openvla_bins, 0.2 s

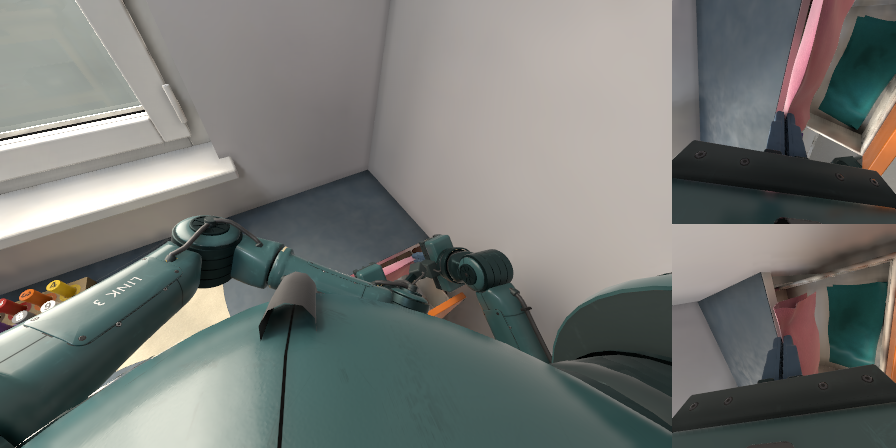R 208 86 605, -19 4 98, 37 93 3, 2. L 60 140 561, -20 4 98, 37 93 4, 2. Base. Head -8 52. Camera 1354, 0 -61 -79

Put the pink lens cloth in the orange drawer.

127 137 144 135 125 130 0 127 137 145 135 125 130 10 128 128 128 128 128
